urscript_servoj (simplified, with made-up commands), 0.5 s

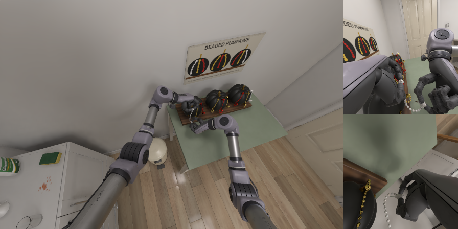R joints 18 13 83 -121 88 -16, 553 -118 942, 70 66 -29, -61 33 -72, 1, tips 14 35 108, 22 56 109, 5 45 63, -12 43 55, -28 40 51. L joints 50 -13 36 -127 75 125, 599 -130 1008, -26 -48 -84, -48 82 -32, 1, tips 15 -35 108, 22 -57 109, 5 -45 62, -12 -43 55, -28 -40 51. Torso joints 575. Base. Head 0 60. Camera 227 0 1592, 50 0 -87, 0 -100 0
right: servoj([0.3202, 0.2195, 1.4412, -2.1113, 1.5339, -0.2718])
right: rq_move(253)
right: set_thumb([0.014, 0.035, 0.108])
right: set_index([0.022, 0.056, 0.109])
right: set_middle([0.005, 0.045, 0.063])
right: set_ring([-0.012, 0.043, 0.055])
right: set_little([-0.028, 0.040, 0.051])
left: servoj([0.8648, -0.2301, 0.6366, -2.2194, 1.3039, 2.1836])
left: rq_move(252)
left: set_thumb([0.015, -0.035, 0.108])
left: set_index([0.022, -0.057, 0.109])
left: set_middle([0.005, -0.045, 0.062])
left: set_ring([-0.012, -0.043, 0.055])
left: set_little([-0.028, -0.040, 0.051])
set_torso([0.575])
set_base([0.000, 0.000, 0.0000])
set_head([0.0016, 1.0461])

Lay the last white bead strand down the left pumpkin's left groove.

right: servoj([0.2501, 0.1747, 1.2475, -1.7998, 1.2390, -0.5254])
right: rq_move(255)
right: set_thumb([0.017, 0.049, 0.101])
right: set_index([0.021, 0.044, 0.102])
right: set_ring([-0.012, 0.042, 0.056])
left: servoj([0.7701, -0.2186, 0.7007, -2.0913, 1.1242, 2.2504])
left: rq_move(255)
left: set_thumb([0.016, -0.041, 0.106])
left: set_index([0.021, -0.051, 0.105])
left: set_middle([0.005, -0.044, 0.063])
left: set_little([-0.027, -0.040, 0.051])
